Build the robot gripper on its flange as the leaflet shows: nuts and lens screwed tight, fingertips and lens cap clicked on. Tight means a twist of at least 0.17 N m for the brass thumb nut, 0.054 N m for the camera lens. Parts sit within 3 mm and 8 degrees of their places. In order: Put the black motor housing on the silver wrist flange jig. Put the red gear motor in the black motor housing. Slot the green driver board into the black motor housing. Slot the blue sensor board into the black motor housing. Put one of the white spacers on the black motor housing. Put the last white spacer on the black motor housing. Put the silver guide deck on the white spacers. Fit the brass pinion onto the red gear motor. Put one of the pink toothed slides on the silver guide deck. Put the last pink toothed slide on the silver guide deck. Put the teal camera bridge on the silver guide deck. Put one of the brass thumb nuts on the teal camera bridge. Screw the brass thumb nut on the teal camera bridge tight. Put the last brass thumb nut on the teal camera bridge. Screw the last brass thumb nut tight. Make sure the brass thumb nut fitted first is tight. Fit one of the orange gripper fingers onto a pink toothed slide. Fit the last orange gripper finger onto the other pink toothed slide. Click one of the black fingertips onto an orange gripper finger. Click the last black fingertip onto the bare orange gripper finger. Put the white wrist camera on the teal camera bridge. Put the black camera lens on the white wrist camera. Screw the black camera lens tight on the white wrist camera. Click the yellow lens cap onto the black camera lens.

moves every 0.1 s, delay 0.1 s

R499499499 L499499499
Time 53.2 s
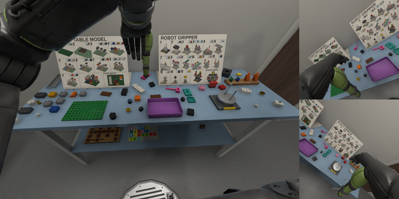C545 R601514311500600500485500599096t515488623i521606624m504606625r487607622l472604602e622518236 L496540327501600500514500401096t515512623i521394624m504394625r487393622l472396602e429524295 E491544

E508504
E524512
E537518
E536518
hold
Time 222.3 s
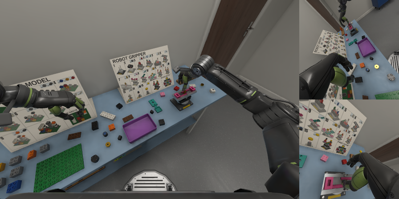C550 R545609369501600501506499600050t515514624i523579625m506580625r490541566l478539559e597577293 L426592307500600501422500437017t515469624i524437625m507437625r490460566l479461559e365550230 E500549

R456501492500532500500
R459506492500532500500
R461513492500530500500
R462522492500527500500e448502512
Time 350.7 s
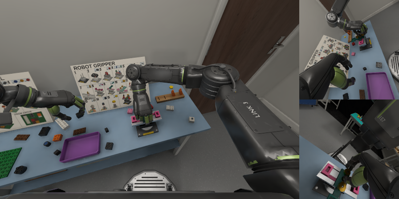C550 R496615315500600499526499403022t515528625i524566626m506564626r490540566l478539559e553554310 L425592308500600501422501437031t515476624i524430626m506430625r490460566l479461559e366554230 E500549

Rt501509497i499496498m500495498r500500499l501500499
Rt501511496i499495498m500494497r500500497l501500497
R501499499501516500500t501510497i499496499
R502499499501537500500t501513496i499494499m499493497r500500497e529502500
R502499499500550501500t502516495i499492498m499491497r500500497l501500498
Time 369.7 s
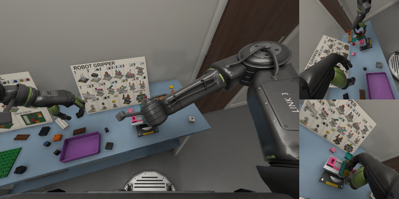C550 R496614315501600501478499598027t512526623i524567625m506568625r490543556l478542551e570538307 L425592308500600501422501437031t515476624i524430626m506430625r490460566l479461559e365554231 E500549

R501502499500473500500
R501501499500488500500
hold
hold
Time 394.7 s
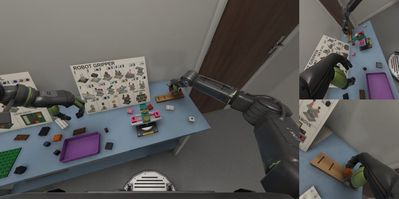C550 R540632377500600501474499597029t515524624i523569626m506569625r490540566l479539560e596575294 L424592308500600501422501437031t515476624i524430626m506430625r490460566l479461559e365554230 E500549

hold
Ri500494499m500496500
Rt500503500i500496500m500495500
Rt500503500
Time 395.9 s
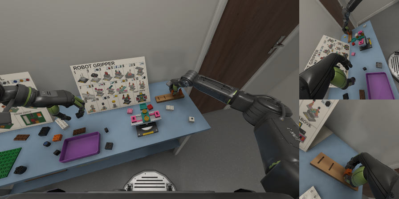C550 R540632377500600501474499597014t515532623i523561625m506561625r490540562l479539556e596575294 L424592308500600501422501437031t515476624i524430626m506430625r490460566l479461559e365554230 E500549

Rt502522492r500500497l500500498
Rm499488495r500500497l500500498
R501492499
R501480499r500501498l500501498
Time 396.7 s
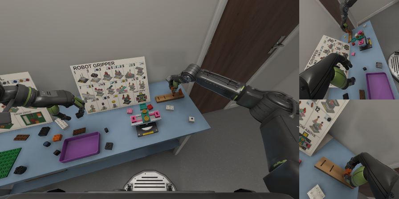C550 R537620371500600502474498597013t515532624i524560625m506561625r490541558l479540552e599570294 L424592308500600501422501437031t515476624i524430626m506430625r490460566l479461559e365554230 E500549

R475478457500501500500
R474479456r499501499l500501499
R474479456
R473479456e492492507
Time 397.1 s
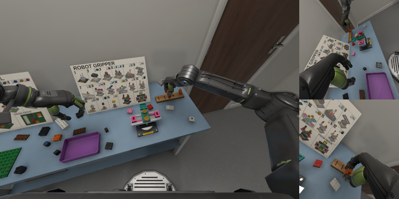C550 R525611353500600502475498597013t515532624i524560625m506561625r490542557l478542551e601568293 L424592308500600501422501437031t515476624i524430626m506430625r490460566l479461559e365554230 E500549

R473479455499501500500e488489510
R473479455
R473481456
R474484456
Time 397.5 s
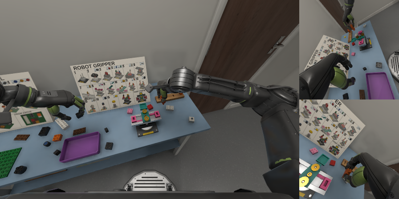C550 R512601332500600501476499597013t515532624i524560625m506561625r490542556l478542551e595564298 L424592308500600501422501437031t515476624i524430626m506430625r490460566l479461559e365554230 E500549

R480493466
R489507482
R497513493
R500509497500500500500
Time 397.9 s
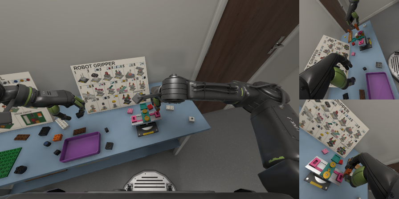C550 R507602323500600501476499597013t515532624i524560625m506561625r490542556l478542551e590565301 L424592308500600501422501437031t515476624i524430626m506430625r490460566l479461559e366554231 E500549

R501504498
hold
R500500499
hold
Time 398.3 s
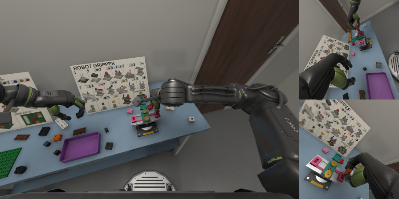C550 R506604323500600501476499597013t515532624i524560625m506561625r490542556l478542551e589566301 L424592308500600501422501437031t515476624i524430626m506430625r490460566l479461559e365554231 E500549

R501499499
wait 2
R502502500499500500500
R502504500497500500500
R502504500
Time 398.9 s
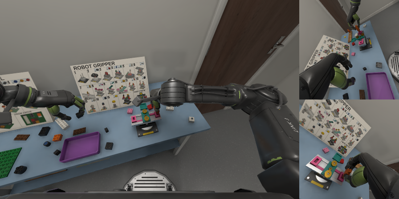C550 R507605323500600499476501597013t515532624i524560625m506561625r490542556l478542551e590567301 L424592308500600501422501437031t515476624i524430626m506430625r490460566l479461559e365554231 E500549

R501501500499500500500
hold
R501499499
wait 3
R501501499
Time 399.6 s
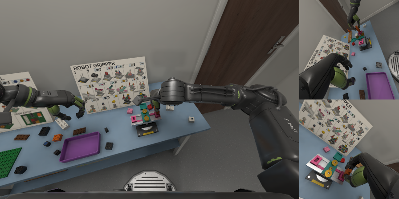C550 R507606323500600498476502597013t515532624i524560625m506561625r490542556l478542551e590567300 L424592308500600501422501437031t515476624i524430626m506430625r490460566l479461559e365554231 E500549

R501503499t503522492r500501499
R501504499
R501504499
R501506499
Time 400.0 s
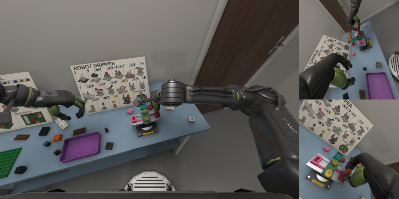C550 R507607323500600498476502597013t516532624i524560625m506560625r490543556l478542550e590568300 L424592308500600501422501437031t515476624i524430626m506430625r490460566l479461559e365554230 E500549

R501508499
R501505499
hold
hold
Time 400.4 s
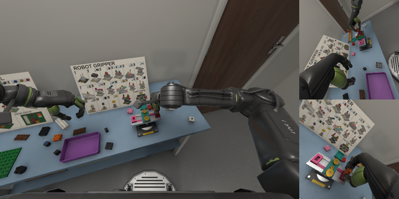C550 R507610323500600498476502597014t516532624i524560625m506560625r490543556l478542550e590569300 L424592308500600501422501437031t515476624i524430626m506430625r490460566l479461559e365554231 E500549

Rt501511497i499494498m499494498
Rt500499500i500499500m500499500
Rt500498500i500502500m500502500
Rt500496500i500504500m500504500
Ri500504500m500504500
hold
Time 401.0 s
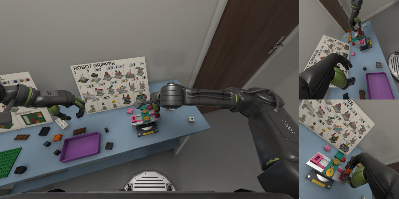C550 R507610323500600498476502597021t516528624i524564625m506564625r490543556l478542550e590570300 L424592308500600501422501437031t515476624i524430626m506430625r490460566l479461559e365554231 E500549

Ri500502500m500503500r500499502l500499501
Ri500502500r500498506l501498505
Rr500499505l500498504
Rt499500500r500499507l501498506
hold
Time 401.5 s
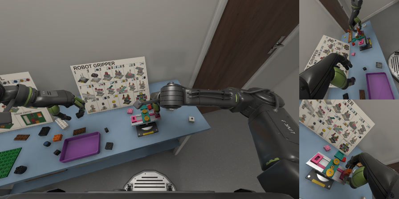C550 R507610323500600498476502597025t516527624i524566625m506567625r490541561l478540555e590570300 L424592308500600501422501437031t515476624i524430626m506430625r490460566l479461559e365554231 E500549

Rr500499504l501500504
Rr500500502l500500502
R501493499t500498500i500502500m500502500
R501482499r500500501l500500501e500488503
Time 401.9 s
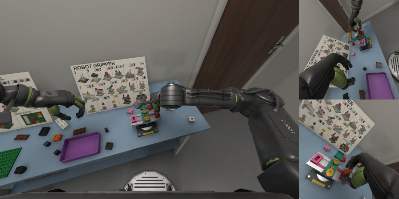C550 R507610323500600498476502597025t515527624i524567625m506567625r490540565l479539559e590569300 L424592308500600501422501437031t515476624i524430626m506430625r490460566l479461559e365554231 E500549

R502472500e499481504
R504467502
R511476511
R523493524
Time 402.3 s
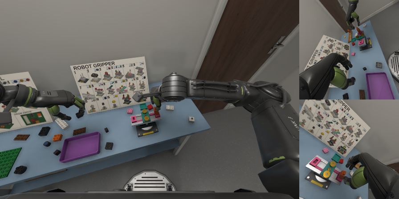C550 R508598324500600498476502597029t515525624i524569625m506569625r490540566l478539560e591562301 L424592308500600501422501437031t515476624i524430626m506430625r490460566l479461559e365554231 E500549

R531507534
R534513537
R533514536501499500500
R533514536
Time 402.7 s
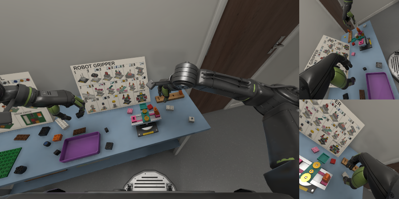C550 R519601337501600498476503597029t515525624i524569625m506569625r490540566l478539560e599564295 L424592308500600501422501437031t515476624i524430626m506430625r490460566l479461559e365554231 E500549

R533514536
R533514536e511502491
R533514535501499501500e508501493
R533513536
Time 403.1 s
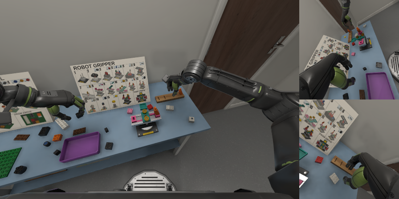C550 R534608355501600498475502597029t515525624i524569625m506569625r490540566l478539560e606566290 L424592308500600501422501437031t515476624i524430626m506430625r490460566l479461559e365554230 E500549

R533514536
R532514536501500500500
R529515533
R527518530
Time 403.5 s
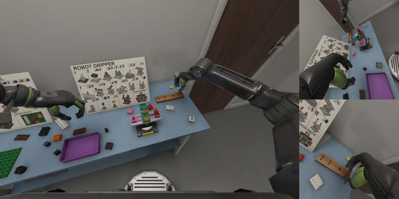C550 R548615371500600499474501597029t515525624i524569625m506569625r490540566l478539560e605568290 L424592308500600501422501437031t515476624i524430626m506430625r490460566l479461559e365554230 E500549

R521519522501500500500
R510518510
R503514502
R501508499501500500500
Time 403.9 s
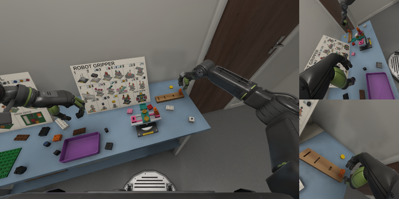C550 R555623379500600499474501597029t515525624i524569625m506569625r490540566l478539560e602571291 L424592308500600501422501437031t515476624i524430626m506430625r490460566l479461559e365554230 E500549

R500504499
hold
hold
hold
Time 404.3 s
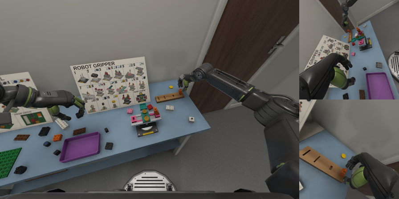C550 R555625379500600500474500597029t515525624i524569625m506569625r490540566l478539560e602572291 L424592308500600501422501437031t515476624i524430626m506430625r490460566l479461559e365554230 E500549

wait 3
R499506501
R497513504
R497517503
R499516500501500500500e497504501
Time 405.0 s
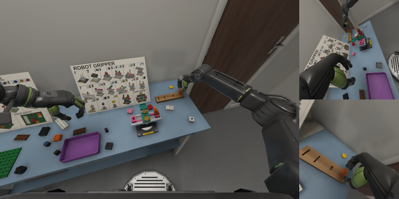C550 R554629381500600500474500597029t515525624i524569625m506569625r490540566l478539560e600574292 L424592308500600501422501437031t515476624i524430626m506430625r490460566l479461559e365554230 E500549

R501510498
hold
R501499499
hold
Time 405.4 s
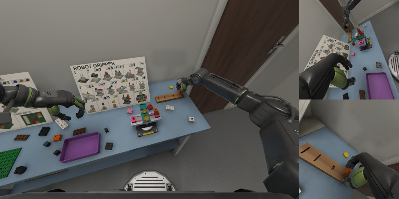C550 R554633381500600501474499597029t515525624i524569625m506569625r490540566l478539560e600574292 L424592308500600501422501437031t515476624i524430626m506430625r490460566l479461559e365554230 E500549

hold
hold
hold
R500499499
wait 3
Rt500504500i500495500m500495500
hold
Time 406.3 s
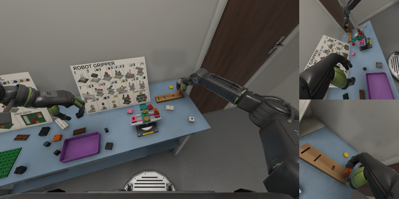C550 R554633381500600501474499597027t515525624i524568625m506568625r490540566l478539560e600575292 L424592308500600501422501437031t515476624i524430626m506430625r490460566l479461559e365554230 E500549

Ri500495500m500495500
Rt500503500i500495500m500495500
Rt500503500i500495500m500495500
Ri500495500m500495500
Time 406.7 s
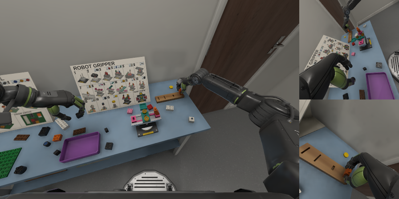C550 R554633381500600501474499597017t515529624i524561626m506561626r490540566l478539560e600575292 L424592308500600501422501437031t515476624i524430626m506430625r490460566l479461559e365554230 E500549

Rt501500500i500499500m500499500
Rt501510497i499496498m500496497r500500498l501500499
R501499499t502520494i498492497m499492496r500500497l501500497
Rt502525491i498489496m499489495
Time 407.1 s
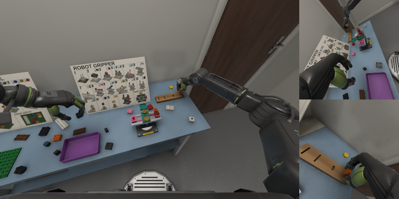C550 R554633381500600501474499597015t515530624i524560625m506560625r490540565l479539559e600575292 L424592308500600501422501437031t515476624i524430626m506430625r490460566l479461559e365554230 E500549

Ri498489496r500500497l501500497
Rt502523491i498487495m500488494r500500497l501500497
hold
Rr500500497l500500498
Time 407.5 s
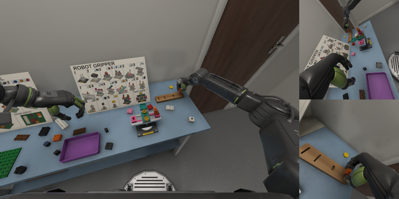C550 R554633381500600501474499597013t515532624i524560625m507560625r490540561l479539555e600575292 L424592308500600501422501437031t515476624i524430626m506430625r490460566l479461559e365554230 E500549

Rm499488495l500500498
R500492499
R500480499r500501498l500501498
R498473495500496500500
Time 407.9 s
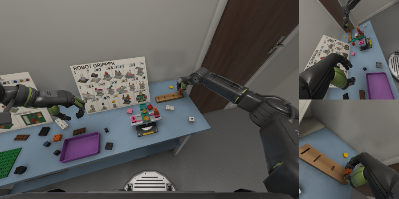C550 R554629381500600501474499597013t515532624i524560625m507560625r490540559l479540553e600573292 L424592308500600501422501437031t515476624i524430626m506430625r490460566l479461559e365554230 E500549

R494474490500489500500
R489481484500481500500r500501498l500501499
R484489477499473500500
R482494474499468500500
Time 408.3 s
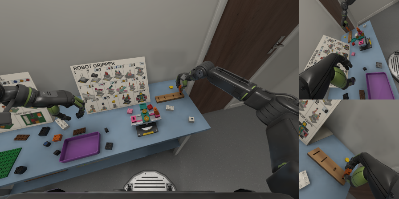C550 R549621374500600501450500586013t515532624i524560625m507560625r490541557l478541551e604570290 L424592308500600501422501437031t515476624i524430626m506430625r490460566l479461559e365554230 E500549

R480495472500466500500r499502499l500501499
R479495472500466501500
R479495472499466501500
R479494472499465500500e493501505
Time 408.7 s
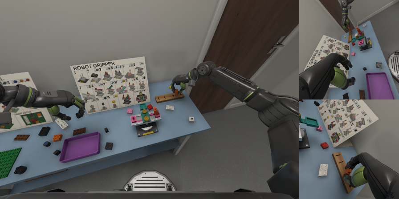C550 R540619363500600501414499551013t515532624i524560625m507560625r490543556l478542551e604572290 L424592308500600501422501437031t515476624i524430626m506430625r490460566l479461559e365554230 E500549

R479494471499465500500e490500508
R481495474499469500500e489500508
R484496477499473500500
R489497484499481501500
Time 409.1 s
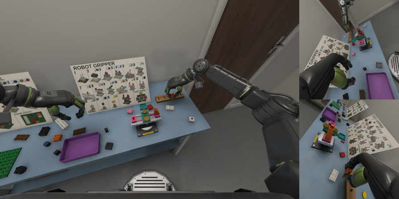C550 R532617352500600501400500507013t515532624i524560625m507560625r490543556l478542550e600572293 L424592308500600501422501437031t515476624i524430626m506430625r490460566l479461559e365554230 E500549

R495498492499491501500
hold
hold
hold
hold
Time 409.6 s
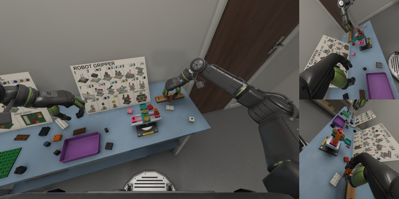C550 R530617350499600500400499499013t515532624i524560625m507560625r490543556l478542550e599572293 L424592308500600501422501437031t515476624i524430626m506430625r490460566l479461559e365554230 E500549

B500499503
B500495513
B500490528
B500486543
B500482554
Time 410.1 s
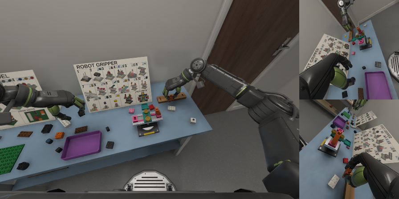C550 R531617350499600500400499499013t515532624i524560625m507560625r490543556l478542550e600572293 L425592308500600501422501437031t515476624i524430626m506430625r490460566l479461559e366554230 E500549

B500478563
R501499499 B501475570
B501475573
B501476572
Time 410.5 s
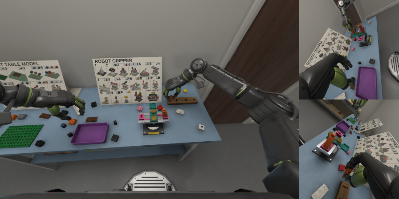C550 R531617350499600500400499499013t515532624i524560625m507560625r490543556l478542550e598572296 L424592308500600501422501437031t515476624i524430626m506430625r490460566l479461559e366554227 E500549

B501477568
B501479562
B500482552
B500486540
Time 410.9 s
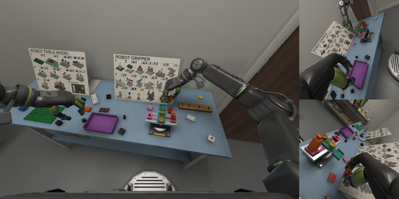C550 R530617350499600500400499499013t515532624i524560625m507560625r490543556l478542550e598572295 L424592308500600501422501437031t515476624i524430626m506430625r490460566l479461559e366554228 E500549

B500491526
B500496511
hold
hold
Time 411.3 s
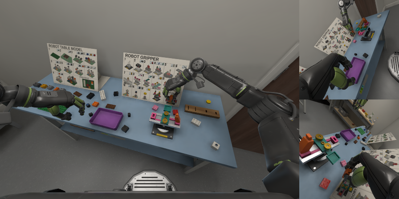C550 R530617350499600500400499499013t515532624i524560625m507560625r490543556l478542550e598572293 L424592308500600501422501437031t515476624i524430626m506430625r490460566l479461559e365554230 E500549

hold
hold
hold
R498487494500494500500
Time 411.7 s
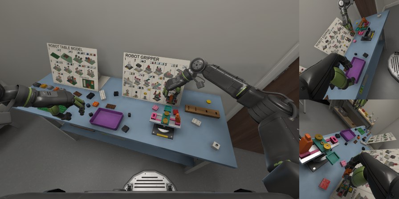C550 R530617350499600500400499499013t515532624i524560625m507560625r490543556l478542550e599572293 L424592308500600501422501437031t515476624i524430626m506430625r490460566l479461559e365554230 E500549

R493473489500486500500
R487462483500479500500
R484459479500475500500
R482467476500471500500
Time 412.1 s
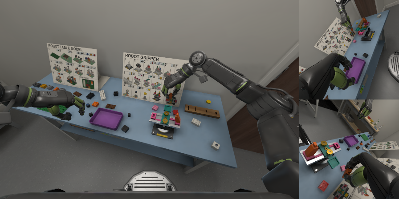C550 R526605345499600500403499476013t515532623i524560625m507560625r490543556l478542550e595567297 L424592308500600501422501437031t515476624i524430626m506430625r490460566l479461559e365554230 E500549

R481479474500468500500
R480489472499467500500e475493513
R479495471499466500500e474494512
R479498471500466500500t503523492i498488496m499487494
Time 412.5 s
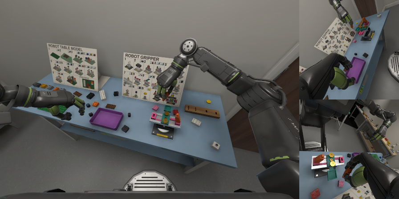C550 R518597334499600500425499434013t515532623i524560625m507560625r490543556l478542550e584564303 L424592308500600501422501437031t515476624i524430626m506430625r490460566l479461559e365554230 E500549

R480500472500468500500
R482502474500470500500e475490509
R484506477500473500500e479481508
R490511486500484500500e487491504
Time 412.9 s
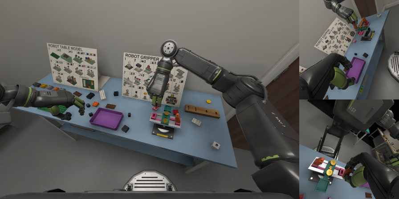C550 R509598323499600500464500407013t515531624i524560625m507560625r490543556l478542550e575560307 L424592308500600501422501437031t515476624i524430626m506430625r490460566l479461559e365554230 E500549

R497516493e495504501
R501513497499499500500
R501507499
hold
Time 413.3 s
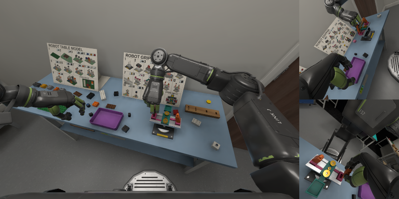C550 R507603320500600499473499404013t515531624i524560625m507560625r490543556l478542550e574561307 L425592308500600501422501437031t515476624i524430626m506430625r490460566l479461559e366554230 E500549

hold
hold
hold
hold
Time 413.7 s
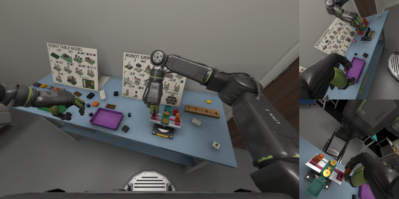C550 R507604320500600499473499404013t515531624i524560625m507560625r490543556l478542550e573561307 L424592308500600501422501437031t515476624i524430626m506430625r490460566l479461559e365554230 E500549

R503501498500503500500
R504502497500505500500
R503502497501504500500
R502501498501503500500
